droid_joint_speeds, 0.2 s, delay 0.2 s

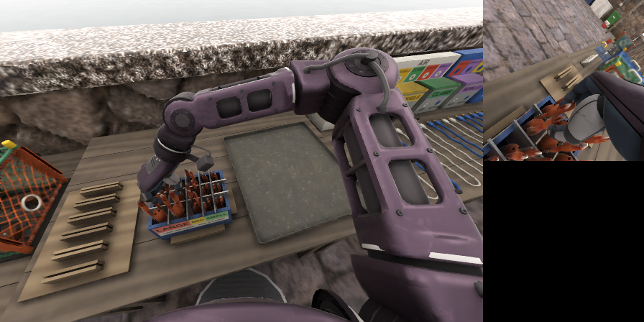R joints 107 8 -98 107 124 -47 -31, 308 161 182, 0 0 -100, -49 87 0, 18, tips 12 18 104, 13 59 105, 5 38 54, -8 36 48, -18 34 44. Torso joints 632. Base. Head -1 50. Camera 128 -3 516, 64 -2 -77, -3 -100 0

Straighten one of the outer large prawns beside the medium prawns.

[-0.02, -0.01, -0.02, 0.00, -0.03, 0.02, 0.01, 0.97, 0.000, 0.000, 0.000, 0.000, 0.000, 0.000, 0.000, 0.000, 0.000, 0.000, 0.000, 0.000, 0.000, 0.000, 0.000, 0.000, 0.000, 0.000, 0.00, 0.00, 0.00]
